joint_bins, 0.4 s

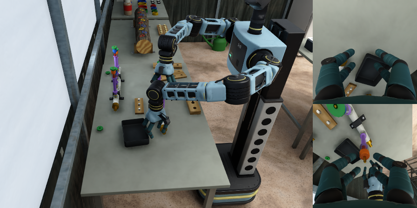R joints 102 -13 -94 50 -75 79 93, 512 162 236, 8 23 -97, -86 50 5, 37, tips 19 -27 130, 19 26 131, -19 19 129, -19 -18 129. L joints 101 47 -114 77 -79 76 56, 555 315 117, 0 0 -100, 87 50 0, 46, tips 19 31 131, 19 -31 131, -19 -32 131, -19 31 131. Torso joints 691. Base. Camera 637 1141 904, -8 -79 -61, -100 8 2

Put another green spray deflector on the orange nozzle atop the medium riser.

147 162 132 158 137 157 138 94 128 127 128 128 129 128 128 132 129 128 124 129 128 128 128 128 128 128 128 105 128 128 128 128 128 128 128 128 128 128 128 128 128 128 128 128
